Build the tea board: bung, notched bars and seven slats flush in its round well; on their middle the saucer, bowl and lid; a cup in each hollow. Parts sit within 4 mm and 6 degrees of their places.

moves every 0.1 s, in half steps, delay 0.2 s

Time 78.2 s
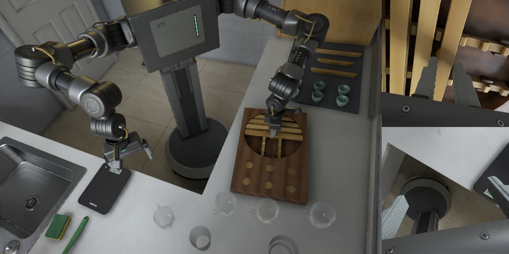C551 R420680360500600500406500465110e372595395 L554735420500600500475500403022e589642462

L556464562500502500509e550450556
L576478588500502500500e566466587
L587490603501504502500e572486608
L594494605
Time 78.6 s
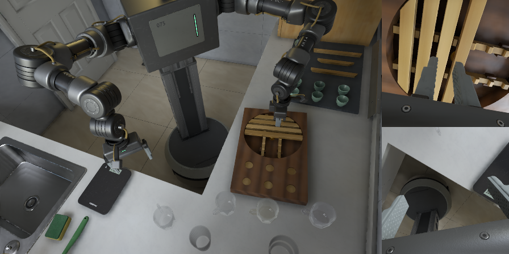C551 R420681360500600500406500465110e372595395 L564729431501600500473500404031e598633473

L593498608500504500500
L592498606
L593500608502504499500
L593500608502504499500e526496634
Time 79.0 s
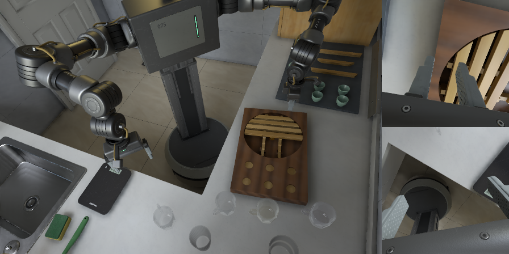C551 R420680360500600500406500465110e372595395 L583728453500600499471499404031e611632500

L595498607500504500500e516496637
L595498607500504500500e507496634
L592500606
L590498605502504499500
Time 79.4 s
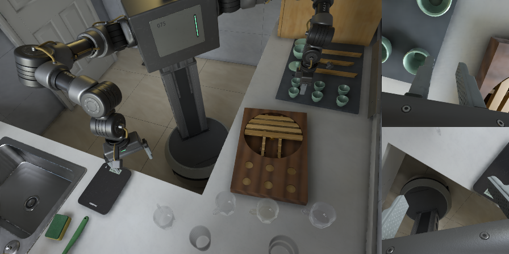C551 R420680360500600500406500465110e372595395 L602727475500600500468499405031e614632528

L592498606
L594498605499504498500
L592500606499504498500
L593498608499504498500
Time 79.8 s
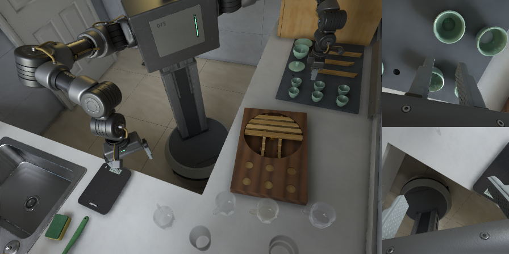C551 R420680360500600500406500465110e372595395 L622727499500600500466500406031e611633550

L593498608502504499500
L595498607502504499500
L594498605500504500500e489506526
L594500605499504498500e494506516
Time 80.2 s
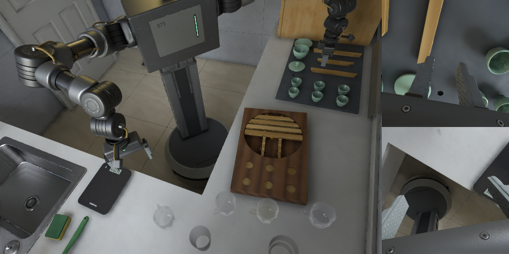C551 R420680360500600500406500465110e372595395 L639727518500600500463500407031e606634563

L592500604499504498500e500504500
L589500603501504498500
L583498594502504499500
L571498575
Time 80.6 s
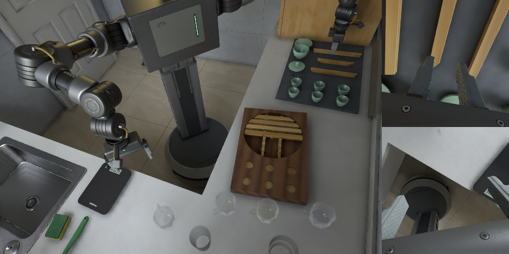C551 R420680360500600500406500465110e372595395 L657727540500600499461499408031e606634563

L557498556
L538500535501502498500
L523500522
hold
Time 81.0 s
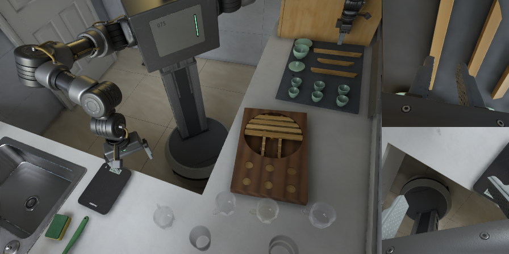C551 R420680360500600500406500465110e372595395 L669726553500600500460499408031e610635553

hold
hold
L500512500
L500528500
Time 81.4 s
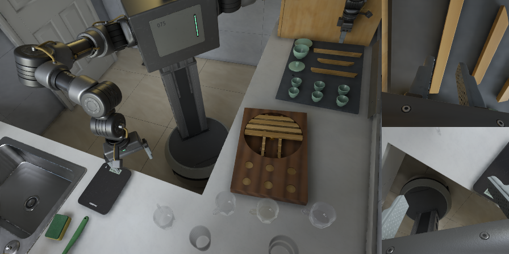C551 R420680360500600500406500465110e372595395 L670727554500600500460500409031e610635551

L502552499
L501570498
L500572500
L498562501
